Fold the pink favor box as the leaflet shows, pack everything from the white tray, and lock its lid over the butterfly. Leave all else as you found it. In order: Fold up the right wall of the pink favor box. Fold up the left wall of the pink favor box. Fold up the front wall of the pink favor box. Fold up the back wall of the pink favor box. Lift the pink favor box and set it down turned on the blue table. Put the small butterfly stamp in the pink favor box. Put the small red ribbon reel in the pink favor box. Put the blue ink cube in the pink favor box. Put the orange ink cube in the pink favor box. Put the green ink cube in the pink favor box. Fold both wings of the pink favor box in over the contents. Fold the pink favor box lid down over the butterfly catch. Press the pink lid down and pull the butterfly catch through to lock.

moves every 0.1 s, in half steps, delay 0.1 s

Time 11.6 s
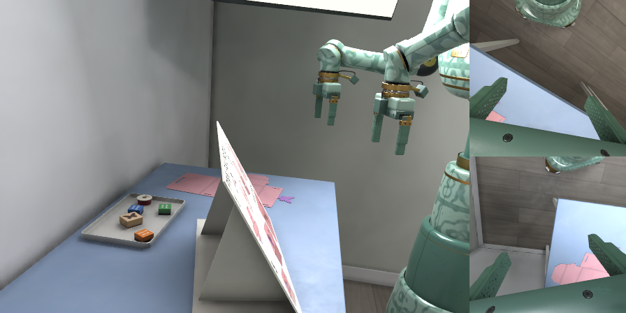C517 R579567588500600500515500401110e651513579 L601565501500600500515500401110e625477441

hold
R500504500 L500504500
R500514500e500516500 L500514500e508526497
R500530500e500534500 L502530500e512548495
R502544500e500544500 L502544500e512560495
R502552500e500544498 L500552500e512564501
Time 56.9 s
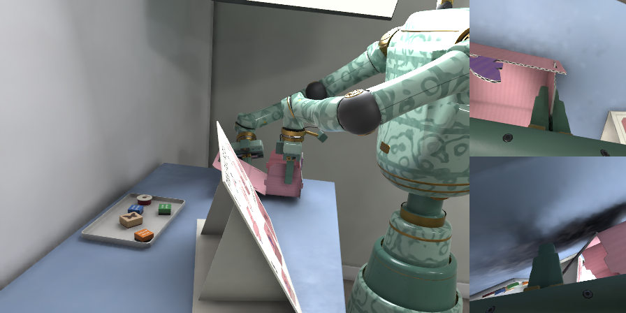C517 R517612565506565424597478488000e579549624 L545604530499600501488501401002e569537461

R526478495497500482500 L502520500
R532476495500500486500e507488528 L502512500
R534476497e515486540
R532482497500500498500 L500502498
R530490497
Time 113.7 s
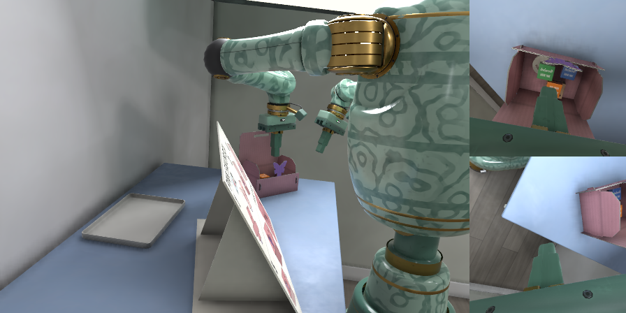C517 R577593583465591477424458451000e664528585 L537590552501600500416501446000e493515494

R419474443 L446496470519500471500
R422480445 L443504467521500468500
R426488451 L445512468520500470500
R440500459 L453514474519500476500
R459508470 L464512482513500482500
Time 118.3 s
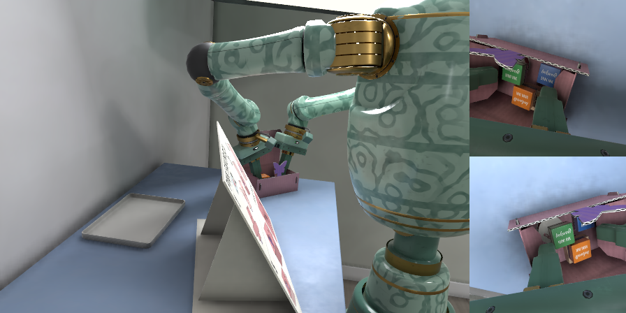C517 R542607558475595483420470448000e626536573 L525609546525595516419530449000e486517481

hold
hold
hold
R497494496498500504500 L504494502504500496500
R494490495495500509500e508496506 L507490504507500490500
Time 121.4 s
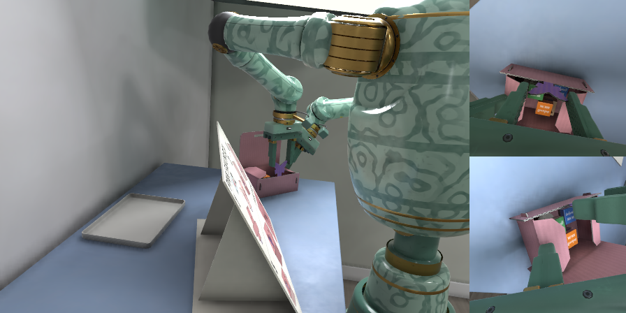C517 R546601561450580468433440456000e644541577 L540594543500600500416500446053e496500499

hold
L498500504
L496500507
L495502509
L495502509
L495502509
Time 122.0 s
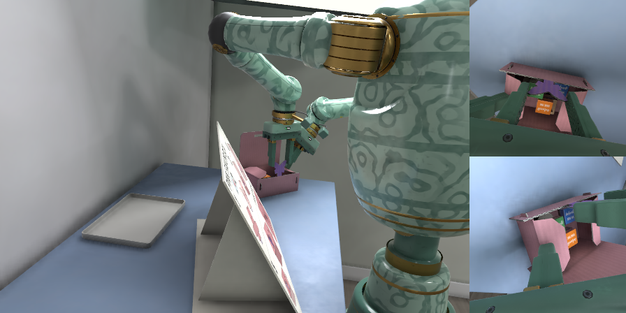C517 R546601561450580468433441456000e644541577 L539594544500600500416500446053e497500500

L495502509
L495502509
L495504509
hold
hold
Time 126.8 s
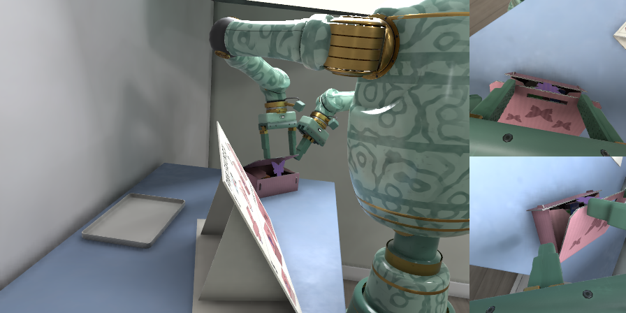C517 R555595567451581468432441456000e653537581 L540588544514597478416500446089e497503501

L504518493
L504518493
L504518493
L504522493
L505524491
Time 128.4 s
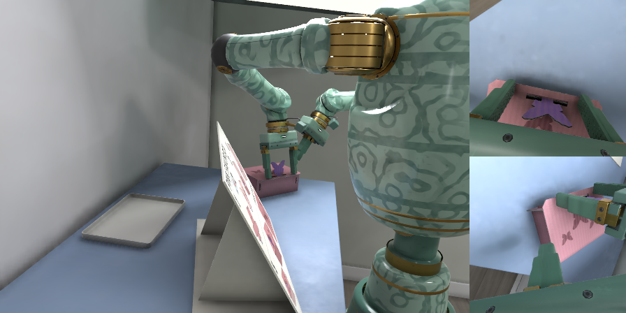C517 R555595567451581468432441456000e653537581 L541602541514597478416500446089e498512501

R480506495 L498496504502514496500
R462514490 L494484508504532493491
R452518485 L492480512509562487500
R453520483500502500500 L493484510513588482500
R468520488 L496490504515600479500
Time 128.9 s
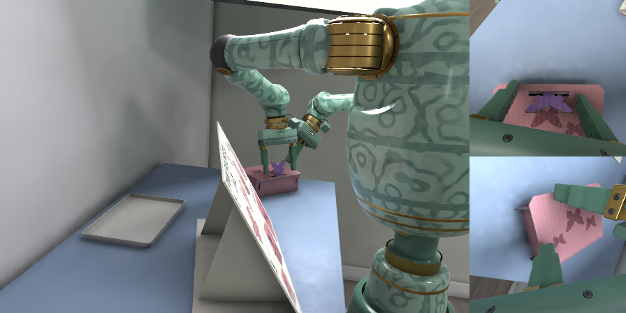C517 R548597565451581468432441456000e647539579 L540599542513597478405506468080e498512500

R485518495 L498496504515602479500
R496512498 L499502502515602479500
L499504502514598480460
R500508500 L500506500513590482460
L500506500512576486460
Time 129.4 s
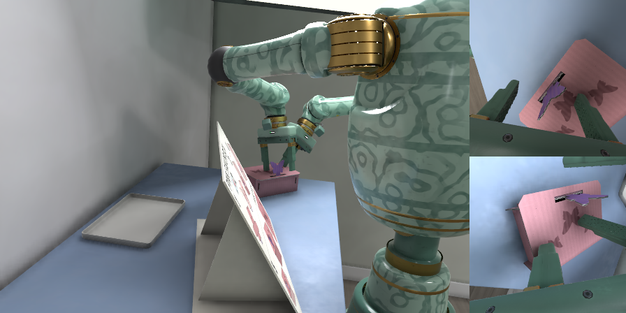C517 R544600564450581468432441457000e642541577 L540599543513597479427523564065e497519497

L500504500507544490486
hold
L500500500500502500500
hold
hold
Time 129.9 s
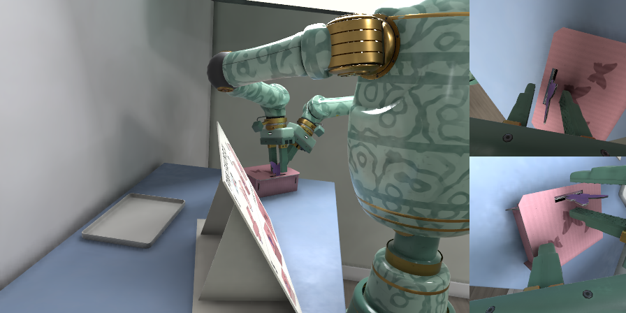C517 R544600564450581468432441457000e642541577 L540600543512597480449524582036e497522496

hold
L497502501498502499486
L498504504498504499464
L498502504
hold
hold
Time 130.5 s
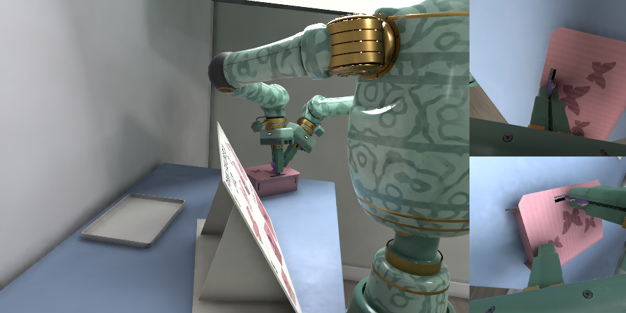C517 R544600564450581468432441457000e642541577 L539600544512597479450525583002e497523497

L499500502502500501500
L499500502509500505500e494490495
L499500502519500512500
L499500502524500514500
L499500502521500513500
L499500502516500508500
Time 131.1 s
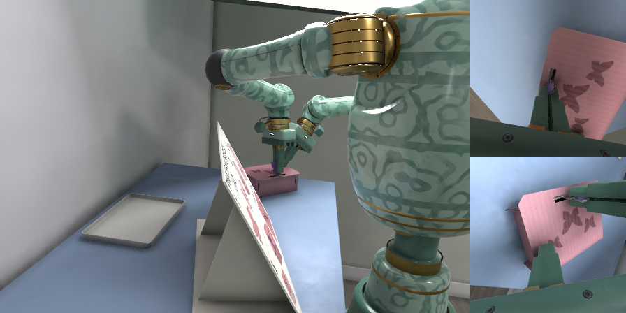C517 R544600564450581468432441457000e642541577 L540600543506599490449512585002e495521495

L499500502511500505500
L498500504507500504500
hold
hold
L498500504502500501528
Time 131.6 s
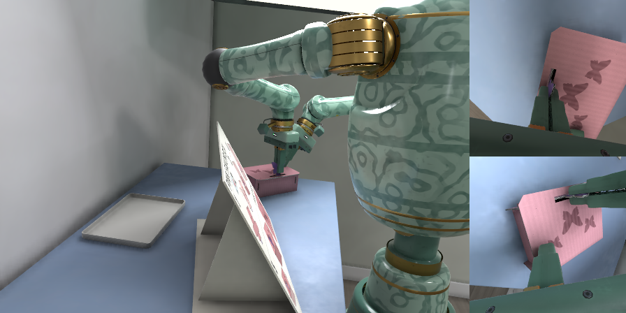C517 R544600564450581468432441457000e642541577 L540600543501600497449503586002e494521493

hold
hold
hold
R502506496 L500496500500500500540
R502496496 L500480500500500500540
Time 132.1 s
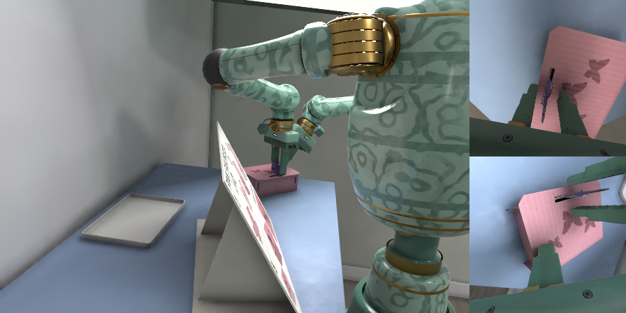C517 R544600564450581468432441457000e642541577 L539600544501600498449502586030e494521493

R505484498 L499458497500500500540
R518474505 L494438490500500500540
R534470508 L487426482
R552462513 L470434467
R563454516500500500540 L453450452
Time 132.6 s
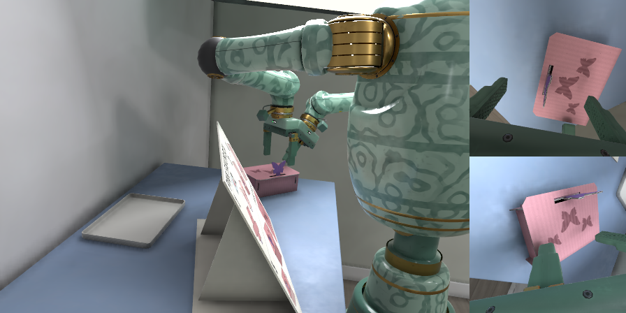C517 R546597564451581468432441457000e646539579 L538590543501600498449502586110e491513491

R567452518500500500540 L447462442
R565454517498500499540 L448466443
R555462514498498499540 L458474454
R539472511498498499540 L470482467
R521484506500500500538 L482490482
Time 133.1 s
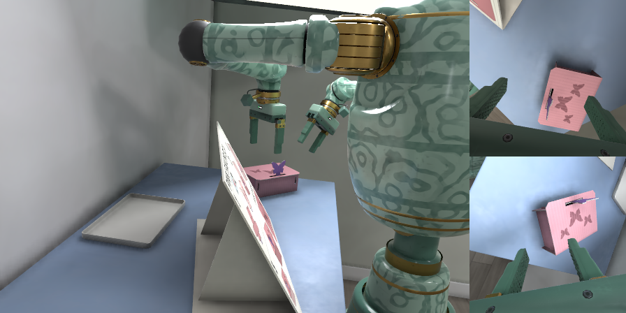C517 R564584569450581469432441457072e663532584 L525577529501600499449502586110e482506474

R506494501500500500500
hold
R500500500
L501500498
hold
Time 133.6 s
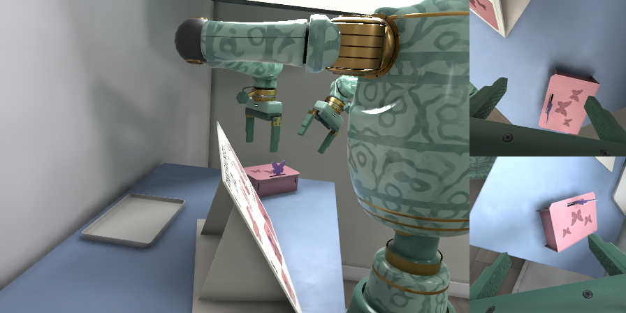C517 R566583570450581468432441456110e665530584 L523576527501600498449502586110e481505471

hold
hold
hold
hold
hold
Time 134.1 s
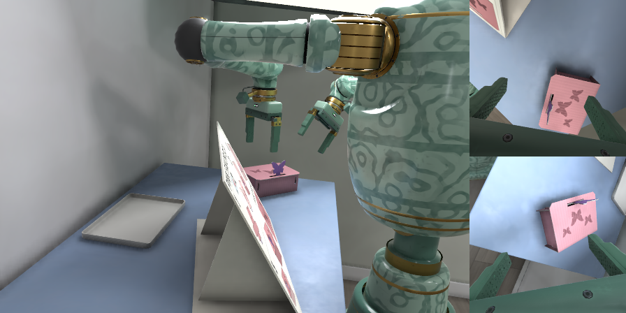C517 R566583570451581468432441457110e665530584 L523576527501600498449502586110e481505471

hold
hold
hold
hold
hold
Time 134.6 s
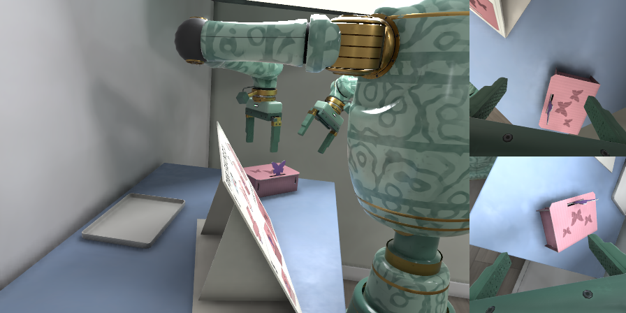C517 R566583570451581468432441457110e665530584 L523576527501600498449502586110e481505471

done
